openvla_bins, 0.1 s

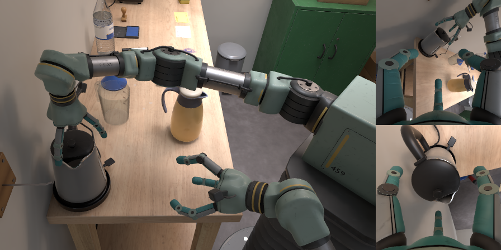R -317 38 874, -11 68 72, 73 55 -40, 142, tips 0 -82 147, 71 41 147, -71 41 147. L -4 125 697, -86 -9 51, -13 -91 -38, 90, tips 0 53 147, 46 -26 147, -46 -27 147. Camera 927, 10 -69 -72

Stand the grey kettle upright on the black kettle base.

135 121 122 126 120 136 255 128 128 128 128 128 128 128 128 128 128 128 128 128 128 128 162 128 128 128 128 128 128 128 128 128
